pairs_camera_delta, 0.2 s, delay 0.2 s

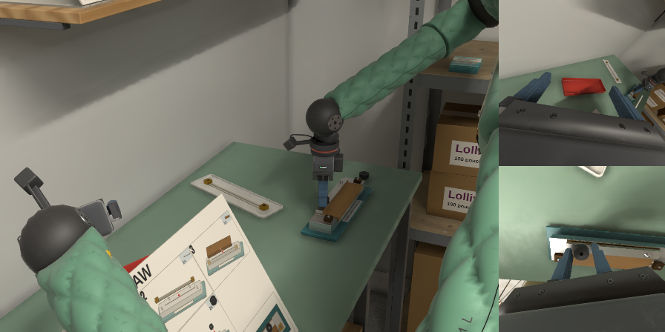R 180 77 1473, 3 91 42, 15 -42 90, 35. L -266 85 921, -19 -2 98, 92 -36 17, 110. Base. Camera 1584, -3 -91 -42

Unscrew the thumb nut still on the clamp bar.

R: position x=+0 y=+0 z=-3 rotation rx=-0.1 ry=+0.1 rz=+0.1 | L: position x=+0 y=+0 z=+0 | base forward=+0 left=+0 turn_left=+0.0
